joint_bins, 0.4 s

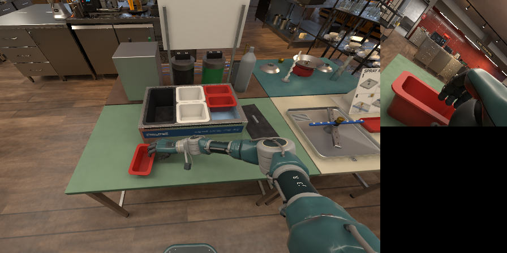R joints 60 19 -103 68 2 28 56, 512 157 89, 6 58 -81, 8 81 58, 36, tips 15 21 124, 21 72 125, 4 72 125, -12 73 121, -28 74 109. Torso joints 803. Base. Head -2 49. Camera 132 -5 742, 66 -2 -75, -3 -100 0

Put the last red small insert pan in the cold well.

121 118 130 113 127 131 124 94 128 129 128 128 128 128 128 128 128 128 128 128 128 128 128 128 128 128 128 128 128
